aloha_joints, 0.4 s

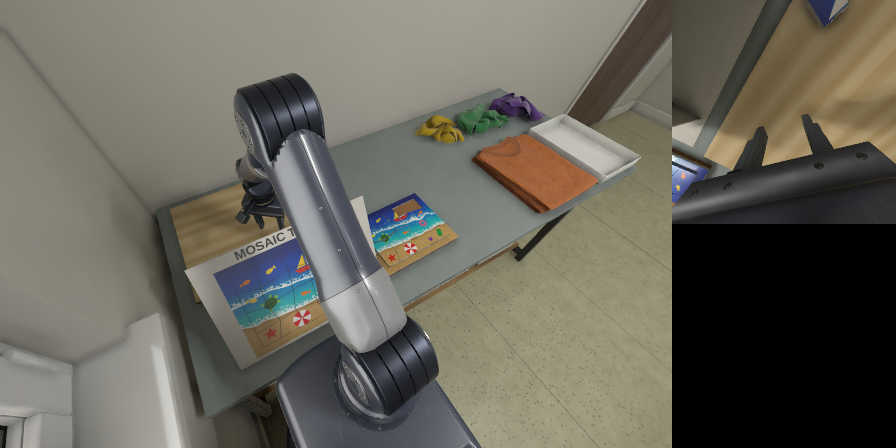R joints -4 53 80 -1 46 -138, 558 32 891, 1 -2 -100, 61 79 -1, 51. Torso joints 572. Base. Head -29 53. Camera 7 118 1590, 53 -29 -80, -48 -88 0
[-0.069, 0.933, 1.399, -0.021, 0.803, -2.405, 0.47, 0.572, 0.000, 0.000, 0.000, -0.504, 0.921]

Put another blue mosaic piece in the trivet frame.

[-0.315, 0.951, 1.426, -0.009, 0.759, -2.461, 0.47, 0.572, 0.000, 0.000, 0.000, -0.503, 0.920]
